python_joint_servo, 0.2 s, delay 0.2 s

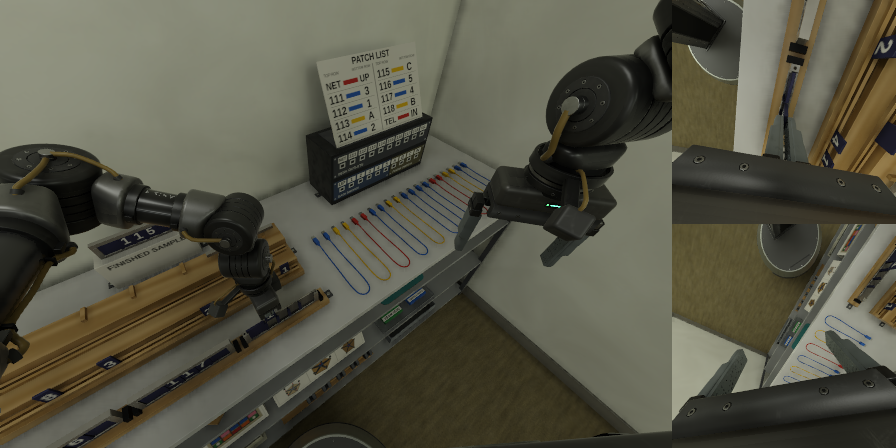R joints 142 43 -112 141 -70 35 -155, 349 -263 406, 0 0 -100, 30 95 0, 110. L joints 88 19 -111 115 -71 -11 126, 421 141 111, 0 0 -100, 86 52 0, 4. Torso joints 893. Camera 130 -5 709, 68 -4 -73, -6 -100 0
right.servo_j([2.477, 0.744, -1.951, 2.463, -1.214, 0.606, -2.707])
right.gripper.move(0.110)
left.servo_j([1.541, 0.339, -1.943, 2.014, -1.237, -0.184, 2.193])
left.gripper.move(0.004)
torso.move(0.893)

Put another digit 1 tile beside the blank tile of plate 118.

right.servo_j([2.481, 0.745, -1.950, 2.464, -1.215, 0.610, -2.707])
left.servo_j([1.487, 0.327, -1.989, 1.957, -1.185, -0.236, 2.145])
left.gripper.move(0.000)
torso.move(0.892)
